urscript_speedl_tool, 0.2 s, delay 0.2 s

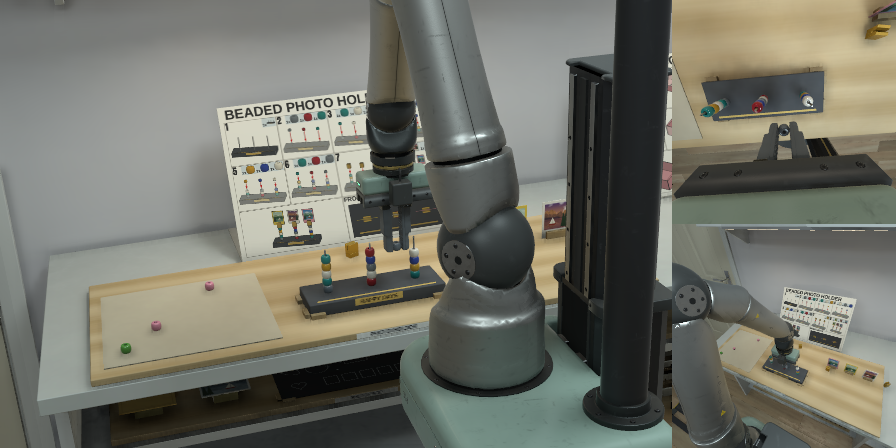R 59 566 1386, 0 100 0, 97 0 25, 15. Base. Camera 682, -2 36 93, 100 6 0

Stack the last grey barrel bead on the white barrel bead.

speedl(in_tool([0.049, 0.062, -0.005, 0.00, 0.00, 0.00]), a=5)
rq_move(231)
set_base([0.000, 0.000, 0.00])
